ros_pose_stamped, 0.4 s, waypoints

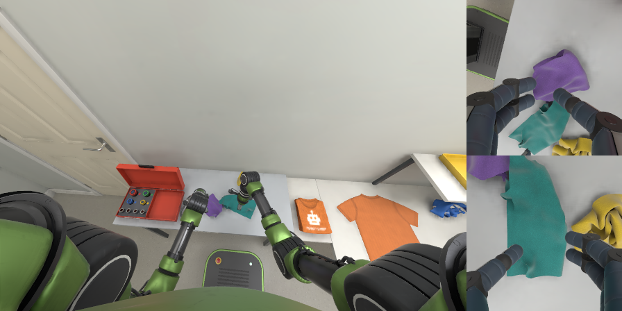R 446 -10 103, 22 10 -97, 96 -19 20, 50, tips 0 -34 145, 12 33 147, -12 33 147. L 376 192 149, 0 -1 -100, 95 30 0, 20, tips 0 19 145, 12 -18 146, -12 -18 147. Base. Camera 106 7 1011, 59 5 -81, 8 -100 0
right_pose: {position: {x: 0.4460, y: -0.0100, z: 0.1029}, orientation: {x: 0.761, y: 0.637, z: 0.116, w: 0.032}}
right_gripper: {position: 0.0499}
right_thumb: {thumb_x: 0.0000, thumb_y: -0.0341, thumb_z: 0.1453}
right_index: {index_x: 0.0115, index_y: 0.0328, index_z: 0.1467}
right_middle: {middle_x: -0.0115, middle_y: 0.0331, middle_z: 0.1469}
left_pose: {position: {x: 0.3760, y: 0.1923, z: 0.1487}, orientation: {x: 0.591, y: 0.807, z: -0.005, w: 0.003}}
left_gripper: {position: 0.0203}
left_thumb: {thumb_x: 0.0000, thumb_y: 0.0195, thumb_z: 0.1453}
left_index: {index_x: 0.0115, index_y: -0.0178, index_z: 0.1464}
left_middle: {middle_x: -0.0115, middle_y: -0.0181, middle_z: 0.1465}
base: {forward: 0.0000, left: 0.0000, turn_left: 0.000}

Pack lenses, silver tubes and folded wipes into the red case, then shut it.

right_pose: {position: {x: 0.4483, y: -0.0011, z: 0.0828}, orientation: {x: 0.580, y: 0.807, z: 0.089, w: 0.064}}
right_gripper: {position: 0.0500}
right_thumb: {thumb_x: 0.0000, thumb_y: -0.0344, thumb_z: 0.1452}
right_index: {index_x: 0.0115, index_y: 0.0329, index_z: 0.1467}
right_middle: {middle_x: -0.0115, middle_y: 0.0332, middle_z: 0.1468}
left_pose: {position: {x: 0.3666, y: 0.2038, z: 0.1403}, orientation: {x: 0.581, y: 0.814, z: -0.004, w: 0.005}}
left_gripper: {position: 0.0199}
left_thumb: {thumb_x: 0.0000, thumb_y: 0.0192, thumb_z: 0.1452}
left_index: {index_x: 0.0115, index_y: -0.0177, index_z: 0.1464}
left_middle: {middle_x: -0.0115, middle_y: -0.0178, middle_z: 0.1464}
base: {forward: 0.0000, left: 0.0001, turn_left: 0.000}
